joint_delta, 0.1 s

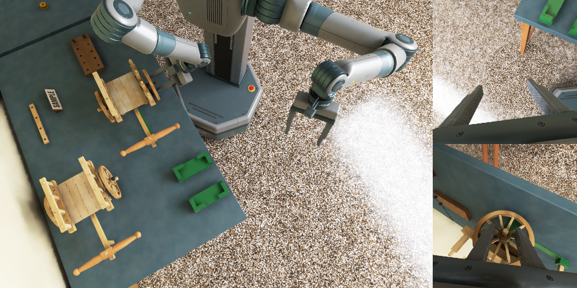R joints 114 -14 -126 129 -84 93 158, 406 -102 73, 40 -66 -64, 53 73 -42, 46. L joints 114 91 -90 128 90 -100 36, 430 520 219, 28 11 -95, 1 -99 -11, 100. Torso joints 623. Base. Camera 853 395 1136, -28 -14 -95, -43 90 0

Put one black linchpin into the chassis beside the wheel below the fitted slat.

R501497504498504501501500 B500500500
